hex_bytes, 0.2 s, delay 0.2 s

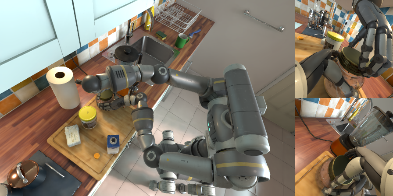R -92 686 483, 1 100 0, 44 0 90, 77, tips 15 -7 105, 19 82 105, 4 84 106, -10 82 102, -23 77 91. L -82 737 476, -76 40 51, 56 0 83, 81, tips 13 19 99, 18 -95 102, 4 -93 104, -10 -92 101, -23 -87 86. Camera 820, 17 81 56, 98 -21 0

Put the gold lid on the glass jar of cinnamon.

7F87FF7F880581C6AD0007F97BE7E38008597FE80084880180084380080284B7EA800801800800800800000800800800800800800800800800800800800800800800
